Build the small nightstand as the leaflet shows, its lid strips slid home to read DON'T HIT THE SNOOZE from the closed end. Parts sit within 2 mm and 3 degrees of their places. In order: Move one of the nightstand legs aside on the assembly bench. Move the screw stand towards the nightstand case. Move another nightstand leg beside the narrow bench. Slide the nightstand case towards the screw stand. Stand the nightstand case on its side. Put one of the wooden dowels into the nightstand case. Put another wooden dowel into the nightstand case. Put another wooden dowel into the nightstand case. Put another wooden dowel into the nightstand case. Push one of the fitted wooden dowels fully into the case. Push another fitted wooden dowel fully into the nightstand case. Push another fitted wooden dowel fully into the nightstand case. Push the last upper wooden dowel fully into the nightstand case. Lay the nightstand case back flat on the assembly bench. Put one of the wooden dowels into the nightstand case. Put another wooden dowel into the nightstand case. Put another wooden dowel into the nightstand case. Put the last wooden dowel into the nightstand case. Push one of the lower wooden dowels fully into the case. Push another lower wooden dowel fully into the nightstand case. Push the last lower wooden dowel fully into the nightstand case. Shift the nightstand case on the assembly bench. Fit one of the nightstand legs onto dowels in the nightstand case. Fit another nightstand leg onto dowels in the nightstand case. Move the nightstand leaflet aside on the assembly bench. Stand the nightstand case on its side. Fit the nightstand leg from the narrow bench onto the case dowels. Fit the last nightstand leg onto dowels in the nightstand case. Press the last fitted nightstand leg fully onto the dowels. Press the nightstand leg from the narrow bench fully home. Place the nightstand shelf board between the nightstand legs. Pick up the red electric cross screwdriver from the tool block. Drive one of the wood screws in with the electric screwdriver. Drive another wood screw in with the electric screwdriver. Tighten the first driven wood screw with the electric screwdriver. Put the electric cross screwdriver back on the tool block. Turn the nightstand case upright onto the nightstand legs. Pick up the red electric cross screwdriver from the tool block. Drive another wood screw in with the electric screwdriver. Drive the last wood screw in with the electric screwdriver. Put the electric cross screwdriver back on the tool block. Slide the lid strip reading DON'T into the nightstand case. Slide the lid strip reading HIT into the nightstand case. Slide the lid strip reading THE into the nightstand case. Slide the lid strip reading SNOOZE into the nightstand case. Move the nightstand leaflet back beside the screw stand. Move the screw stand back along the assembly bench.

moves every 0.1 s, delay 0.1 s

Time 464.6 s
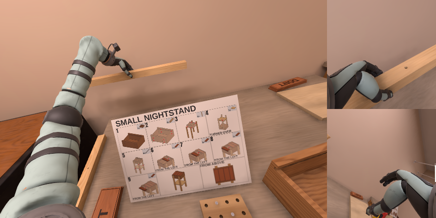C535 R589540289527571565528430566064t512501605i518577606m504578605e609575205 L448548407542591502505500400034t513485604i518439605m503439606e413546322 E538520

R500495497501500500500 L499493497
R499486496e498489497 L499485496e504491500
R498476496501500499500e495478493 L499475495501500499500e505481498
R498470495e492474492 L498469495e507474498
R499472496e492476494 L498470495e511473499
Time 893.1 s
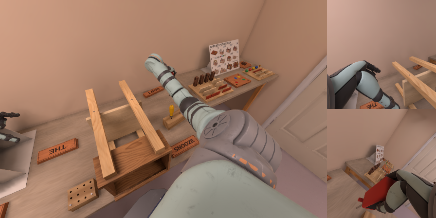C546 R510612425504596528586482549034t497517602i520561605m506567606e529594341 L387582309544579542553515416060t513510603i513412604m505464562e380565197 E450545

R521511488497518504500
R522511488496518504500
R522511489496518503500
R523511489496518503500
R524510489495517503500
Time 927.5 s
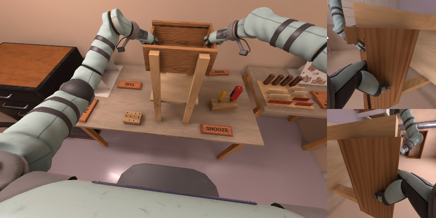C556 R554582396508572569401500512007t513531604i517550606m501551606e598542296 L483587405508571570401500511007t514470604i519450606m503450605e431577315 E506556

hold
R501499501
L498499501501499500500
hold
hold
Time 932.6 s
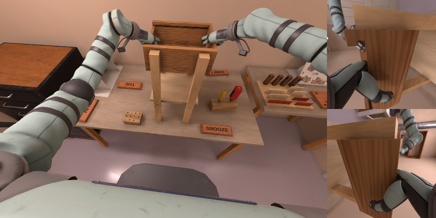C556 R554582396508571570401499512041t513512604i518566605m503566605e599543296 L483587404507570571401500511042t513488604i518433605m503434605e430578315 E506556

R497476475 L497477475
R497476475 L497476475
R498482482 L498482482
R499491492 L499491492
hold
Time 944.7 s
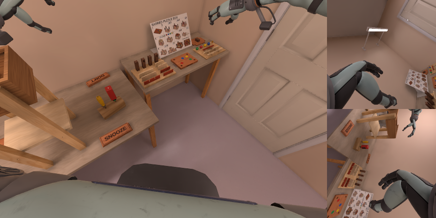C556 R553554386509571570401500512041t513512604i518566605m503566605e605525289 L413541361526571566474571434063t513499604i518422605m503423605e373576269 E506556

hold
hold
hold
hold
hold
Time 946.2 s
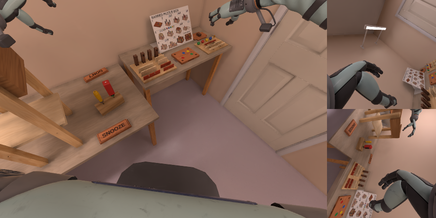C557 R553557385509571570401500512041t513512604i518566605m503566605e606534290 L413543360526571566474571434063t513499604i518422605m503423605e369571263 E506556

R501518498e501526503 L501517498e498516500
R501521499e501527503 L501520499e498518499
R501521499e501528504 L501521499e498519500
R501520499e502528504 L501521499e499519500
R501519499499500500500e501526504 L501518499e499517500
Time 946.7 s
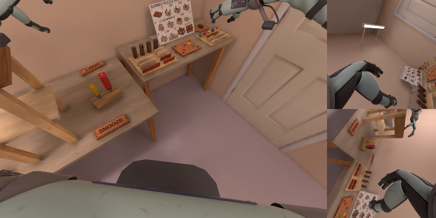C558 R553556382509571570401500512041t513512604i518566605m503566605e607538289 L413542357526571566474571434063t513499604i518422605m503423605e367569259 E506556

R501518499e501523504 L501517499e499516501
R501519498e502525504 L501519498499500500500e499518501
R501519498e503526504 L501519498e499519501
R501520499e503526504 L501519499e499519501
R501521499e503527504 L501520499e499520501
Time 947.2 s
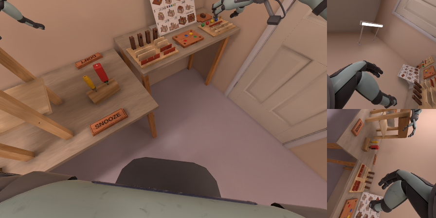C560 R552555379509572569401500512041t513512604i518566605m503566605e608538287 L412541354526571565474570434063t513499604i518422605m503423605e367566255 E506556

R501521499e503527504 L501521499e499521501
R500520499e503527505 L501520499e500522501
R500520499e503526505 L500519499e500521501
R501519499e503525504 L500519499e500520501
R501517498e503523504 L501517498e500519501
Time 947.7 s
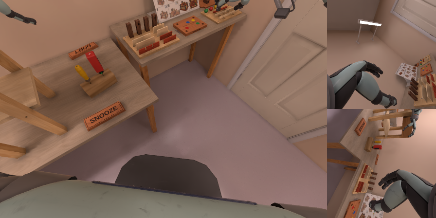C562 R551554374509572569401500512041t513512604i518566605m503566605e609539283 L412540348526571565474570434063t513499604i518422605m503423605e366564249 E506556

R501515498e503521504 L501515498e500517502
R500517499e503522505 L501517498e500518502
R500518499e503524506 L501518499e500520502
R501518499e504526505 L501518499e500521503
R501518499e504526505 L501517499e500522503
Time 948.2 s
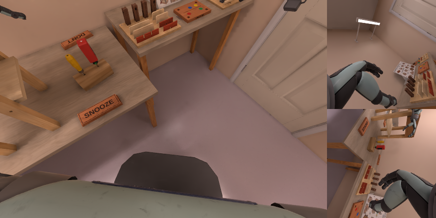C565 R551552367508572569401500512041t513512604i518566605m503566605e611541279 L411538342526571565474570434063t513499604i518422605m503423605e365564243 E506556

R501517498e504526506 L501517498e500521502
R501513498e503524506 L500514497e500520503
R500510498501500500500e503521506 L500510497501500500500e500517504
R500505498e501514504 L501505498e499510503
R500501497e500509503 L501501498e500503501
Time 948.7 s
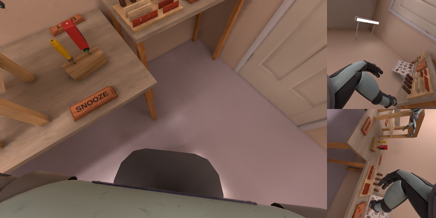C568 R550547360508571570401500512041t513512604i518566605m503566605e612538275 L410533334526571565474570434063t513499604i518422605m503423605e364560237 E506556

L500498497
R501500498
hold
hold
L501500500
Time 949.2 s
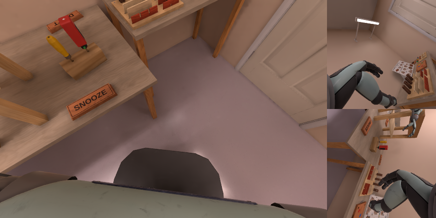C569 R550546359508571570401500512041t513512604i518566605m503566605e612538275 L410532333526571566474571434063t513499604i518422605m503423605e364560237 E506556

E509488
E529461
E553429
E572403
E578394
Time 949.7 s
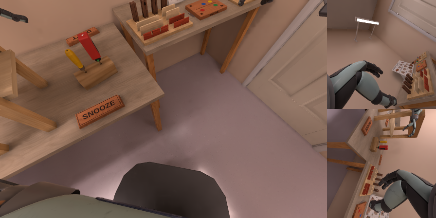C561 R562548351515571569402500521041t513512604i518566605m503566605e616540261 L420534339532571563468571437063t513499604i518422605m503423605e365562247 E512548

E570404
E548434
hold
hold
hold
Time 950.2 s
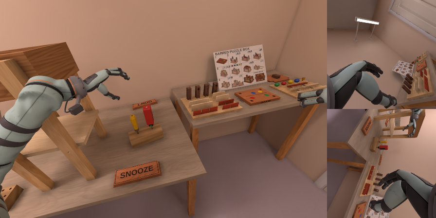C534 R596558319536571560414500552041t513512604i518566605m503566605e619550217 L458544353551571549449571450063t513499604i518422605m503423605e376571284 E531522

hold
hold
hold
L507506506504496501500
L514514514507492503500
L518519520509489504500
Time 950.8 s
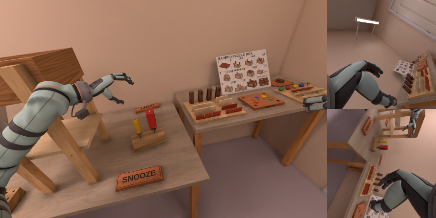C533 R597558318537571560415500552041t513512604i518566605m503566605e619550216 L461546355550570551450571451064t513499604i518422605m503423605e377572286 E532521

L521522523511487504500e518515522
L524522526512487504500e526525528
L525521528512487504500e534530530
L526521530511487505500e541533530
L528521532510487506500
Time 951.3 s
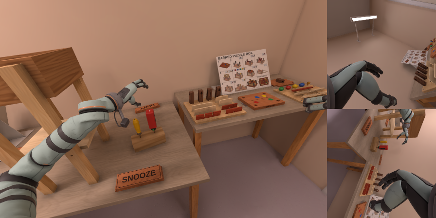C533 R597558318537571560415500553041t513512604i518566605m503566605e618550215 L472558370530561573455577455064t513499604i518422605m503423605e388581297 E532521

L530520534510487506500
L531518536509488507500
L532517537506490507500
L531515538504491507500
L529513539501493508500e545496521
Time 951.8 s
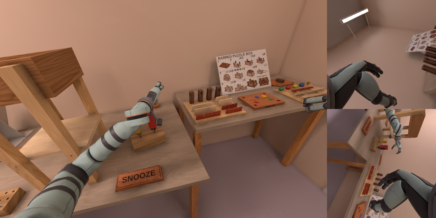C533 R597558318537571560415500553041t513512604i518566605m503566605e618550215 L487568390506550587455579458064t513499604i518422605m503423605e414596310 E532521

L528511539497496509500e540485522
L521507535492500509500e531476521
L514504529487503509500e520470519
L505501519485506507500e508469516
L498500510485508506500
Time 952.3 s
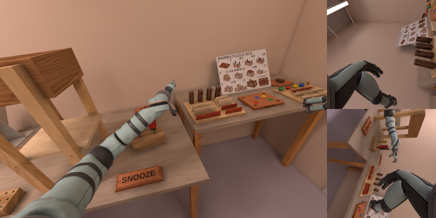C533 R597558318537571560415500553041t513512604i518566605m503566605e618550215 L499575410493557582445566449064t513499604i518422605m503423605e432588321 E532521

L494499504485509505500
L491498500485510504500
L489498497486510504500
L488499496486511504500
L487500494486511504500
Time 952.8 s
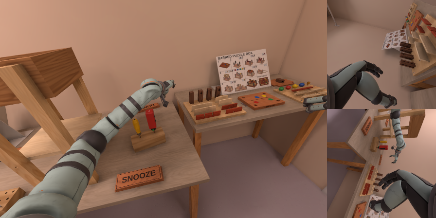C533 R597558318537571560415500552041t513512604i518566605m503566605e618550215 L497576412498577564431545444064t513499604i518422605m503423605e428574325 E532521

L486499491486511503500
L485500489486512503500
L484500489487512503500
L484500488487512503500
L483501487487512503500
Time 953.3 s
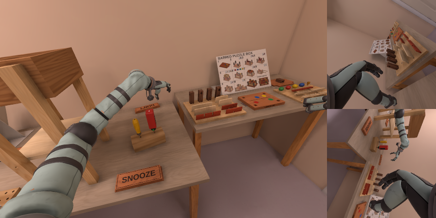C533 R597558318537571560415500552041t513512604i518566605m503566605e618550215 L488577407504591541415525453064t513499604i518422605m503423605e423565325 E532521

L482502485488512504500
L482502484488513504500
L481502484488513503500
L481502484488513503500
L480503483488513503500
